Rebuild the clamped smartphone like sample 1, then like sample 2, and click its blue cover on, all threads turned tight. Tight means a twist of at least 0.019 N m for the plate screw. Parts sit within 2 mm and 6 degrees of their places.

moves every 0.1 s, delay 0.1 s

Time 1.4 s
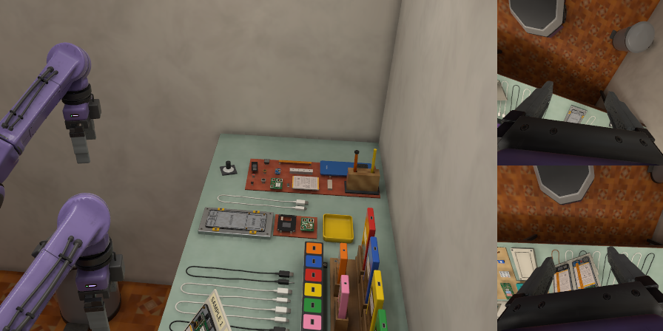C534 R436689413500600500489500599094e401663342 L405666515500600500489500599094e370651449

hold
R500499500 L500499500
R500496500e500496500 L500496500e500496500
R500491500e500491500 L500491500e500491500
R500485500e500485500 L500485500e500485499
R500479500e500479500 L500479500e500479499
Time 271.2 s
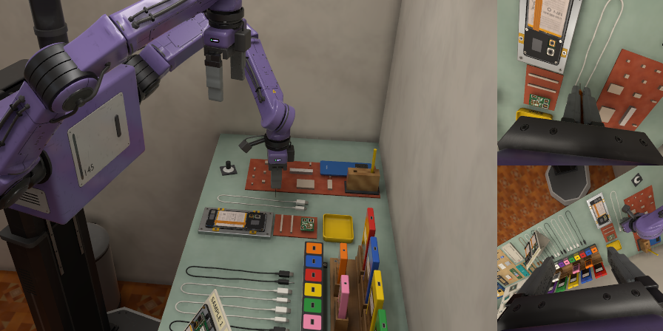C534 R490616494500600500539500592094e425590448 L519719548501600501492499600007e483615606

L477500438499461500500e512479438
L479501445499466500500
L485503459499474500500
L490506474499482500500
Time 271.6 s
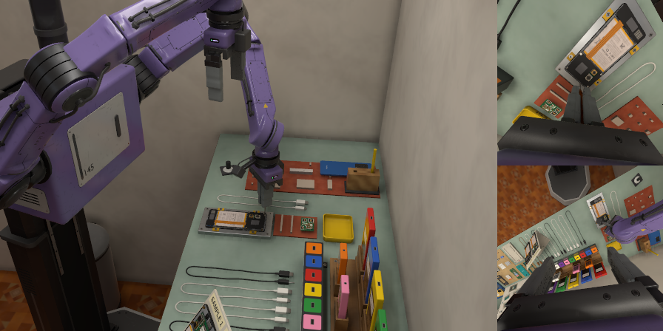C534 R490616493500600500539500592094e425589448 L511719528500600501451499587007e487608586

L495506487
hold
hold
hold
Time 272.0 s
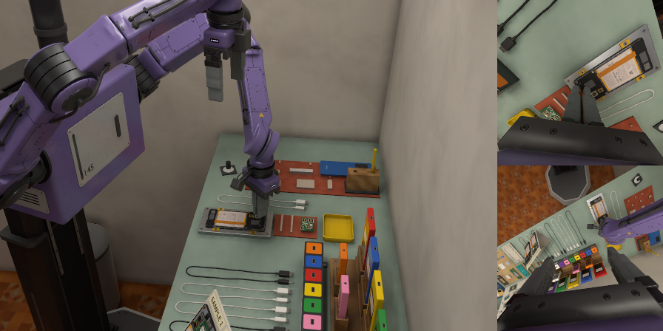C534 R490616494500600500539500592094e425589448 L508720521500600500438500579007e488607578

hold
L501500497
L501500496
L502500496
L503500497
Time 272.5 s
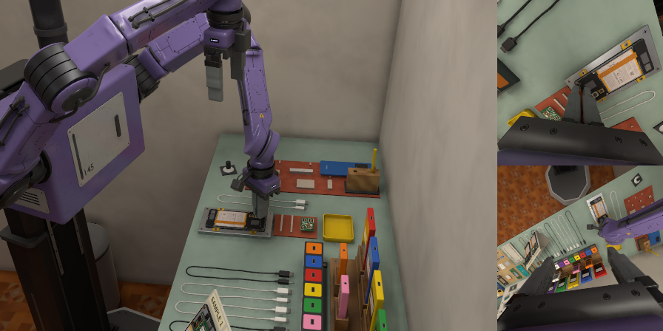C534 R490616494500600500539500592094e425589448 L508721521500600500438500579007e488607577

L504500498
hold
hold
hold
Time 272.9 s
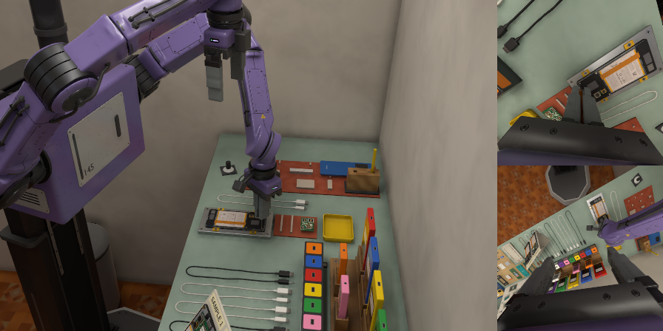C534 R490616494500600500539500592094e425589448 L509721520500600500438500579007e489607577

hold
L500499500
L499499500
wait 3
L500499500
L501498501
L501499501
hold
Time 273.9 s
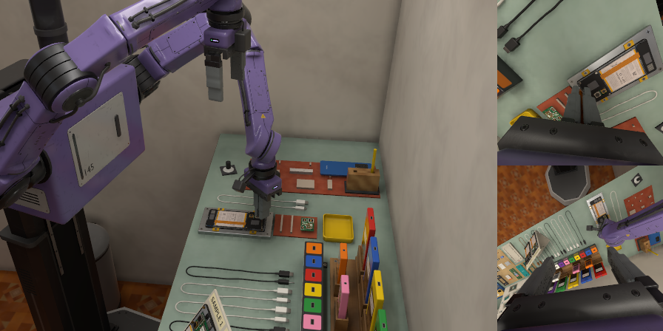C534 R490616494500600500539500592094e425589448 L509720520500600500438500579007e489607577

L500501500
hold
hold
hold
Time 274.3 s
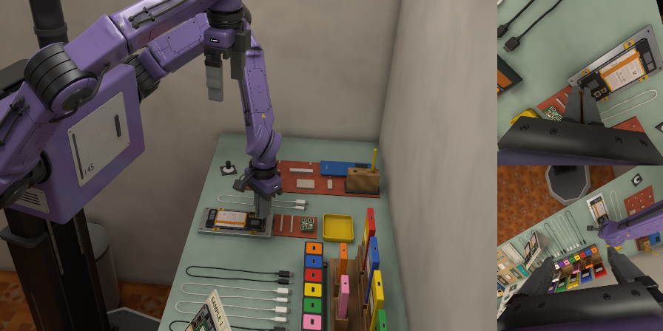C534 R490616494500600500539500592094e425589448 L510720520500600500438500579007e489607577

hold
hold
hold
hold
L500501500
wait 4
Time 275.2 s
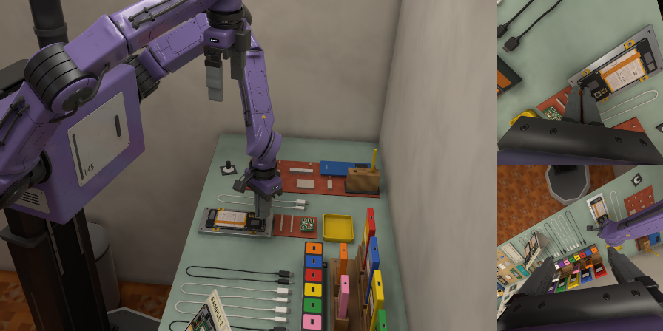C534 R490616494500600500539500592094e425589448 L510721520500600500438500579007e489607577

L500498500
hold
L500497500
hold
hold
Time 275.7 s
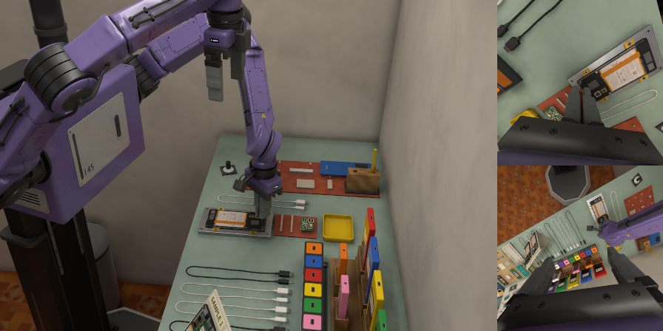C534 R490616494500600500539500592094e425589448 L510720520500600500438500579007e488607577

L499501500
L499502500
hold
hold
hold
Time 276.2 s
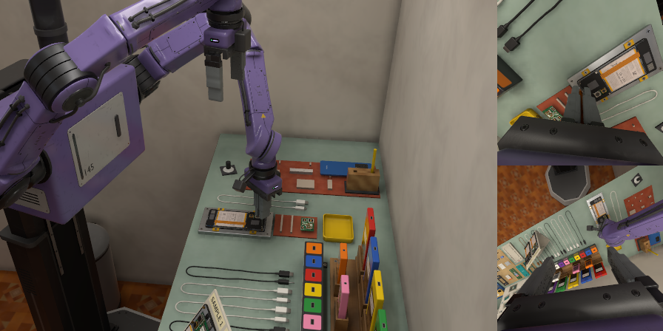C534 R490616494500600500539500592094e425589448 L510720520500600500438500579007e489607577

L500500500
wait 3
L500501499
hold
hold
L499500500
hold
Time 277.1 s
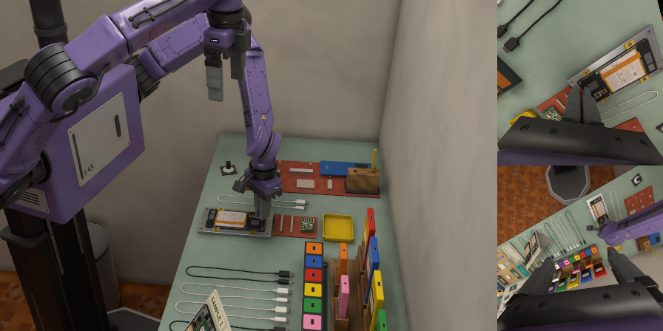C534 R490616494500600500539500592094e425589448 L510721520500600500438500579007e489607576

hold
hold
hold
L500499500
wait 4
L500500500
L500501500
hold
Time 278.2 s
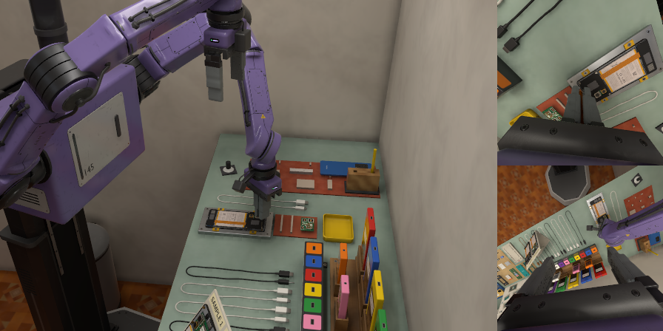C534 R490616494500600500539500592094e425589448 L509721520500600500438500579007e489607576

hold
hold
hold
L500499500
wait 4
L500499500
hold
hold
hold
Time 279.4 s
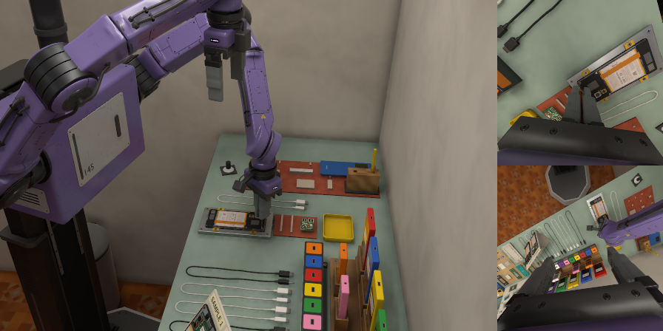C534 R490616494500600500539500592094e425589448 L510721520500600500438500579007e489607576

hold
L500500500
L500501500
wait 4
L500502500
L500503500e502504502
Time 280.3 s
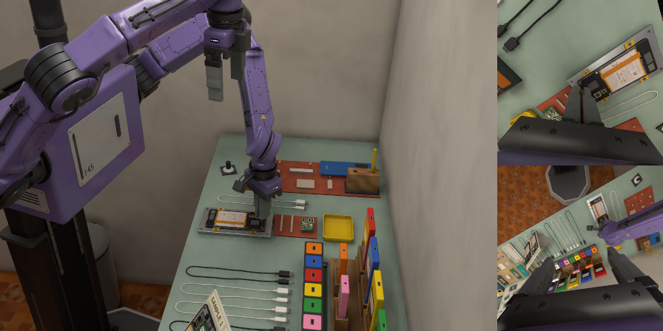C534 R490616494500600500539500592094e425589448 L510721520500600500438500579007e489607576

L500504500
hold
hold
hold
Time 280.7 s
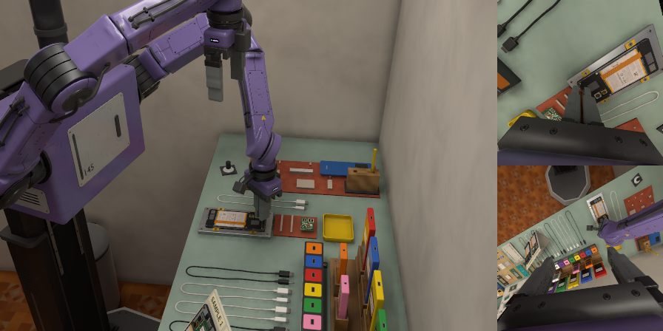C534 R490616494500600500539500592094e425590448 L510722520500600500438500579007e489608577

hold
L500502500500503500500
L500502500500523500500
L500502500500545500500e507515516
L500502500500564500500
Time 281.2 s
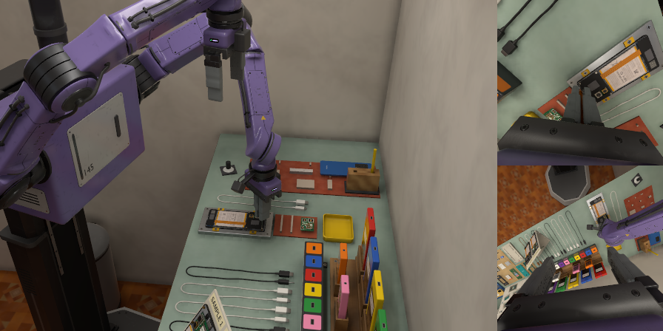C534 R490616494500600500539500592094e425590448 L510722520501600500446500584007e489608577

L500502500500572500500e509525524
L501502500500575501500
L501502500500576501500e507525520
L500502500500576500500
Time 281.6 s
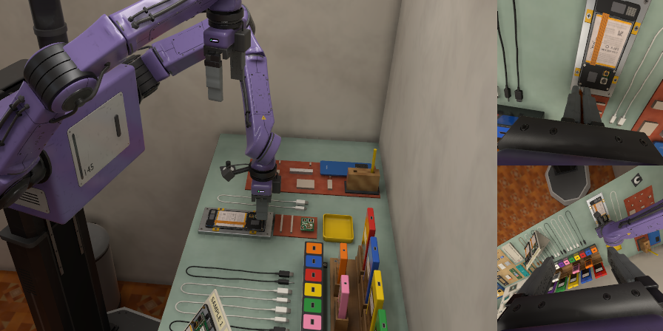C534 R490616494500600500539500592094e425590448 L510722520500600500519500598007e492615584

L500502500500576500500e505523517
L500502500500576500500
L500502500500576500500e504523513
L500502500500576500500
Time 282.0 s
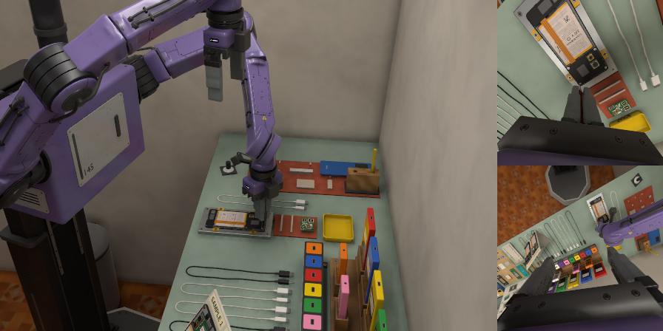C534 R490616494500600500539500592094e425590448 L510722520500600500585500553007e493621589

L500502500500576500500e502519513
L500502500500577500500
L500502500500577500500e502519509
L500502500500577500500
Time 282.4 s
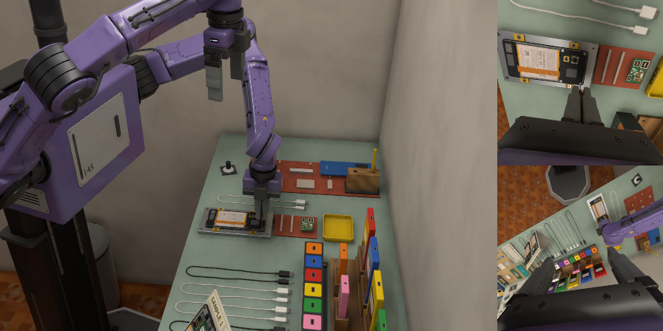C534 R490616494500600500539500592094e425590448 L509722520500600500596500474007e494627592

L500502500500576500500e501517509
L500502500500576500500
L500502500500576500500
L500502500500576500500e500515507
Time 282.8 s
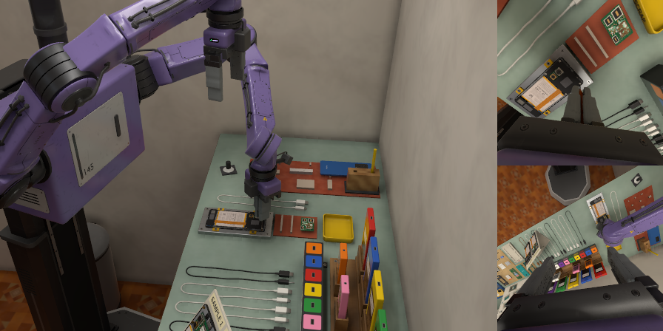C534 R490616494500600500539500592094e425589448 L509722520500600500546500411007e494632595

L500502500500576500500
L500502500500576500500
L500502501500576500500e499514508
L500502500500576500500
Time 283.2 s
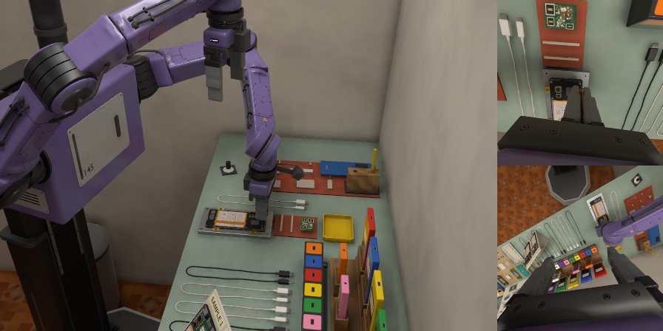C534 R490616494500600500539500592094e425590448 L509722520500600500467500406007e494636596

L500502500500577500500
L500502501500577500500e499513505
L500502501500573500500
L500502500500553500500
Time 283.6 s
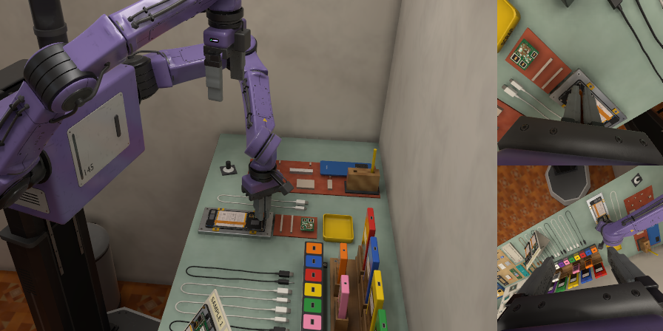C534 R490616494500600500539500592094e425590448 L509722520501600500408501461007e494639598

L500501500500531500500
hold
hold
hold
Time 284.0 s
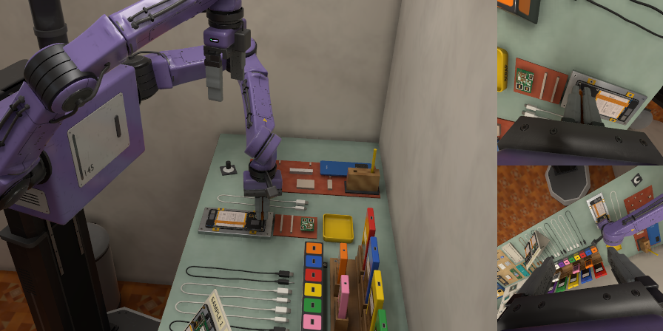C534 R490616494500600500539500592094e425590448 L509722520501600500400501496007e494641599

hold
L500499500
L500496500500497500500
L500496500500478500500
L501496500500456501500e500493499
L500498500500437501500e500492499
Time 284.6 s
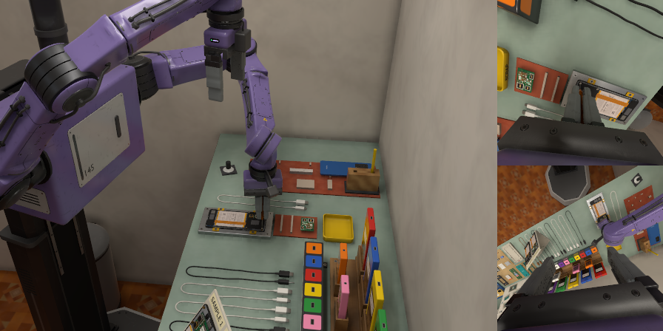C534 R490616494500600500539500592094e425590448 L510721520501600500400501492007e494641599

L500499499500429500500
L499500500500427500500e500490497
L499500499500426500500
L500500500500426500500e500489497
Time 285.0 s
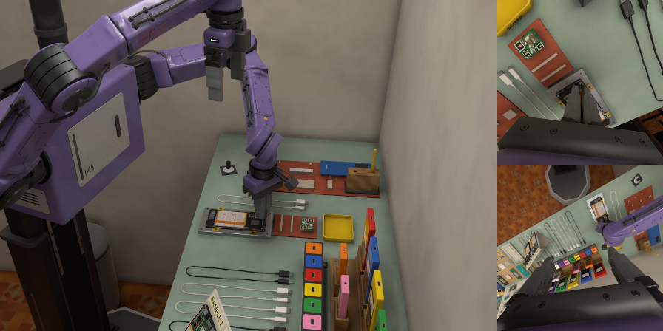C534 R490616494500600500539500592094e425590448 L510721520500600500430500429007e494638598

L500500500500425500500
L500500500500425500500e500489496
L500500499500425500500
L499500499500426500500
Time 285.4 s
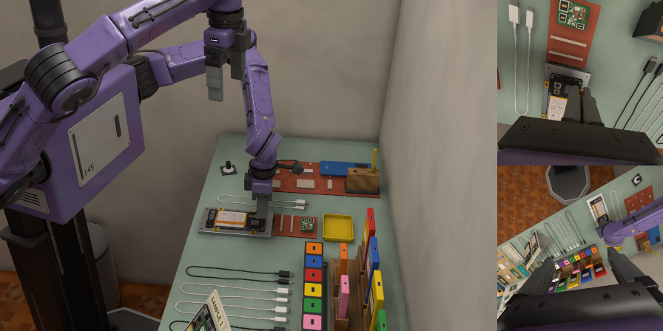C534 R490616494500600500539500592094e425590448 L510721520500600500503500400007e494634597

L500499499500426500500e500487493
L500499500500426500500
L501500500500425501500
L501500500500425501500e499485492
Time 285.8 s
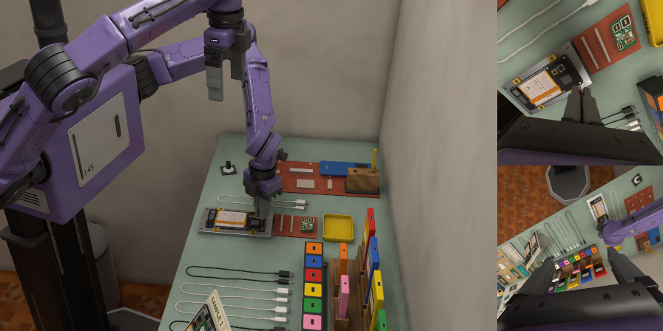C534 R490616494500600500539500592094e425590448 L509721520501600500575500433007e494630594

L501500500500425501500
L500500500500426500500e498484491
L500499500500426500500
L499499500500426500500e497482489
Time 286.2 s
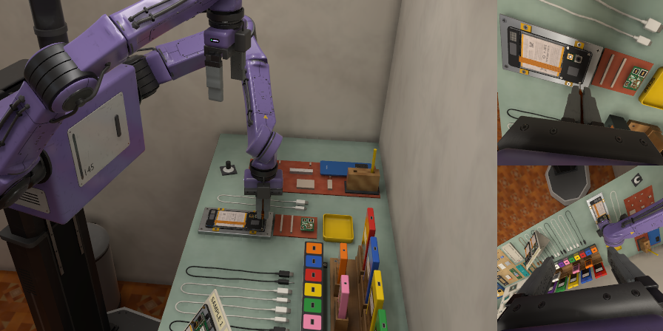C534 R490616494500600500539500592094e425589448 L510721520500600500600500509007e494625591

L500499500500425500500
L500500500500425500500e496481486
L500500500500425500500
L500500500500426500500e495481484
